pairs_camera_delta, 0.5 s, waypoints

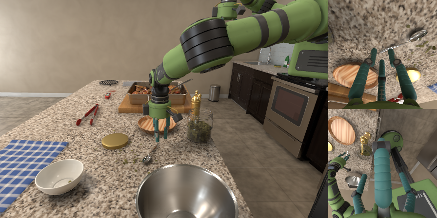R 267 -302 791, -1 93 36, 70 -25 67, 102. L -16 107 696, -1 93 36, -36 33 -87, 32. Camera 403, 1 -93 -36

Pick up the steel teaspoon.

R: position x=+0 y=+0 z=+0 | L: position x=+0 y=+4 z=+1 rotation rx=+0.4 ry=-29.7 rz=-11.5
